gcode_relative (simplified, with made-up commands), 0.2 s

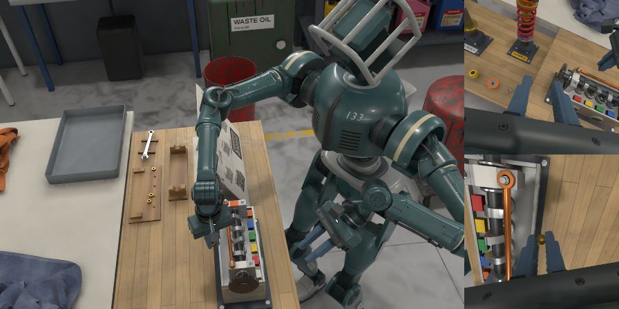R 560 -36 181, 0 0 -100, 97 -25 0, 12. L 464 228 333, 72 -26 -64, -34 -94 0, 29. Base. Camera 968 645 1257, -43 -59 -68, -78 63 -5

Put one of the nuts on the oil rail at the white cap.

T1 G91 G1 X-1.2 Y40.0 Z16.3 A0.0 B0.1 C5.3 S0.0
